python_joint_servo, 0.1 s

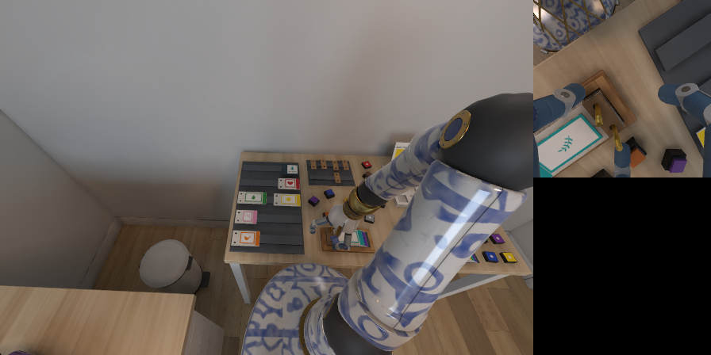R joints 35 21 16 140 19 26 -65, 339 -38 54, 1 25 -97, 88 45 12, 79, tips 0 -48 147, 41 24 146, -41 24 147. Torso joints 545. Base. Camera 16 153 743, 62 1 -78, 2 -100 0
arm.servo_j([0.612, 0.360, 0.285, 2.443, 0.329, 0.452, -1.129])
arm.gripper.move(0.079)
arm.move_thumb(0.000, -0.048, 0.147)
arm.move_index(0.041, 0.024, 0.146)
arm.move_middle(-0.041, 0.024, 0.147)
torso.move(0.545)
base.move(0.000, 0.000, 0.000)

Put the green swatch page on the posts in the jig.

arm.servo_j([0.610, 0.267, 0.284, 2.432, 0.323, 0.554, -1.102])
arm.gripper.move(0.080)
arm.move_index(0.042, 0.024, 0.146)
